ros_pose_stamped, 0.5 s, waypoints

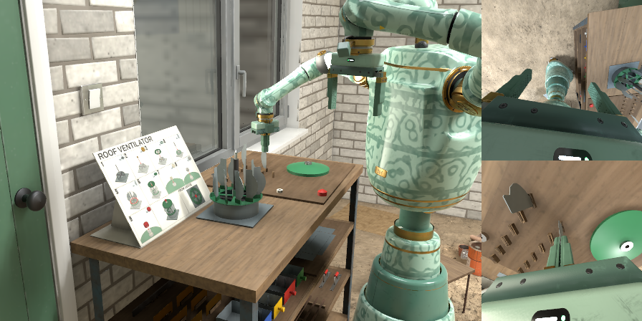R 299 -602 106, -1 -1 -100, -98 -20 1, 1. L 421 260 433, 0 0 -100, 43 -90 0, 110. Base. Camera 1010 1202 621, -30 -91 -28, -95 32 0
right_pose: {position: {x: 0.2990, y: -0.6024, z: 0.1064}, orientation: {x: 0.774, y: -0.634, z: -0.001, w: 0.005}}
right_gripper: {position: 0.0007}
left_pose: {position: {x: 0.4214, y: 0.2603, z: 0.4333}, orientation: {x: 0.976, y: 0.218, z: 0.001, w: 0.000}}
left_gripper: {position: 0.1100}
base: {forward: 0.0000, left: 0.0000, turn_left: 0.000}

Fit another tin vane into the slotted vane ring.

right_pose: {position: {x: 0.3170, y: -0.5866, z: 0.1474}, orientation: {x: 0.793, y: -0.609, z: 0.009, w: 0.012}}
right_gripper: {position: 0.0000}
left_pose: {position: {x: 0.4218, y: 0.2601, z: 0.4333}, orientation: {x: 0.976, y: 0.218, z: 0.000, w: 0.000}}
